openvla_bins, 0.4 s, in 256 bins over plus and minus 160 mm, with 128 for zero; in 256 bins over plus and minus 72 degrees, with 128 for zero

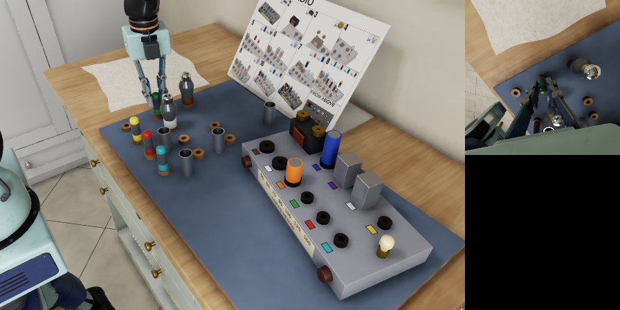R -195 -147 962, 0 75 66, 92 -26 30, 19. Base. Camera 600, 0 -75 -66

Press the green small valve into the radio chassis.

133 92 90 128 128 128 1 128 128 128
